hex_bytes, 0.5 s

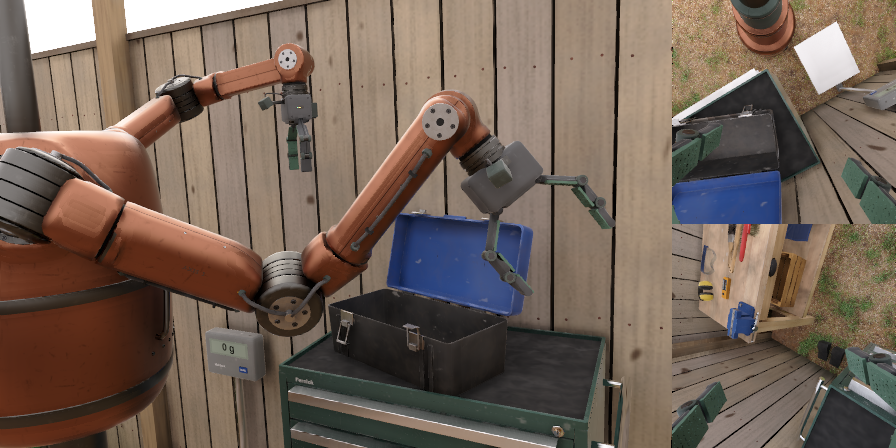R 322 188 768, 59 79 -14, -81 58 -11, 138. L -94 70 1378, 0 100 0, -27 0 96, 138. Camera 536, -1 15 99, 100 6 0

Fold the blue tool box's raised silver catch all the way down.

4B89884F78A771A49660049F6C286B7BA63F6BB5F4
